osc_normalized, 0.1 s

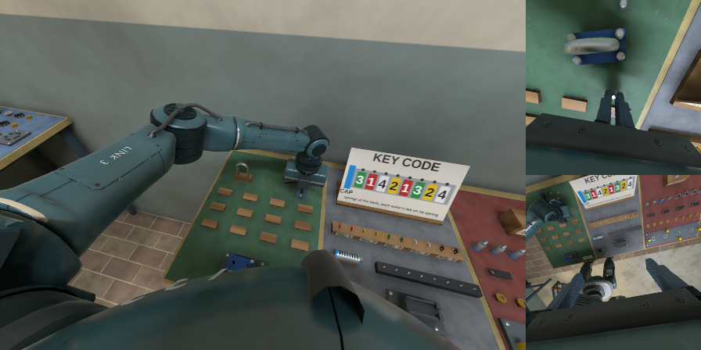R 337 -245 1371, 0 0 -100, 0 -100 0, 110. L 521 -2 879, 1 0 -100, -1 -100 0, 8. Base. Head 14 48. Camera 106 19 1405, 65 16 -74, 24 -97 0

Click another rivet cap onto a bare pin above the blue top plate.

[0.000, 0.000, 0.000, 0.000, 0.000, 0.000, -1.00, -0.105, 0.058, 0.031, 0.000, 0.000, 0.000, 1.00, 0.000, 0.000, 0.000, 0.000, 0.000]
